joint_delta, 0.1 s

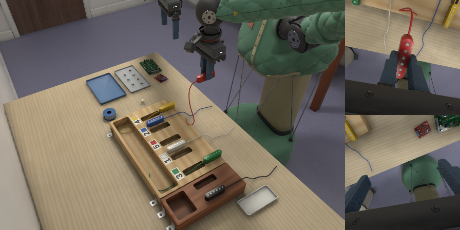R joints 112 18 -84 102 -67 98 -94, 631 115 1089, 0 0 -100, 0 -100 0, 110. L joints -12 131 20 116 128 -77 44, 614 400 1064, 0 0 -100, 19 -98 0, 17. Torso joints 468. Camera 987 1094 1623, -25 -68 -69, -93 36 -2

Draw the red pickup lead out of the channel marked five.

L501502503494504495497483
